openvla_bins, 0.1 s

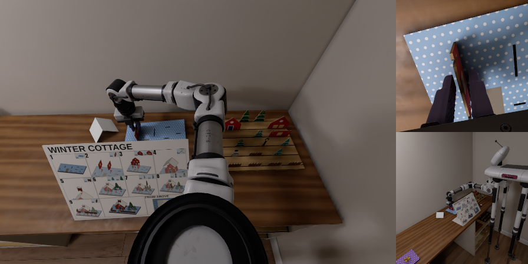R -292 -17 790, 0 61 80, 99 -9 7, 18. Base. Head 0 53. Camera 669, 0 -61 -80

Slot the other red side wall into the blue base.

129 122 120 129 127 127 41 128 128 128 128 128
